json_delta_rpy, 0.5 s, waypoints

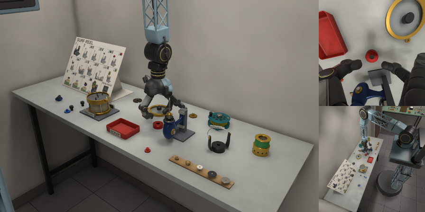R 601 -160 58, -1 0 -100, 96 -29 -1, 49, tips 0 -38 159, 30 122 159, 0 35 161, -30 123 159. Base. Camera -221 -830 619, 70 56 -44, 63 -78 0

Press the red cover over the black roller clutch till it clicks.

{"arm": {"position": {"x": 0.0, "y": 0.0, "z": -38.0}, "rotation": {"roll": 0.0, "pitch": 0.0, "yaw": -0.1}, "thumb": {"thumb_x": 0.0, "thumb_y": 0.4, "thumb_z": -0.6}, "index": {"index_x": 0.0, "index_y": 2.8, "index_z": -2.3}, "middle": {"middle_x": 0.0, "middle_y": -0.4, "middle_z": -0.4}, "ring": {"ring_x": 0.0, "ring_y": 2.4, "ring_z": -2.4}}, "base": {"forward": 0.2, "left": 0.0, "turn_left": 0.0}}
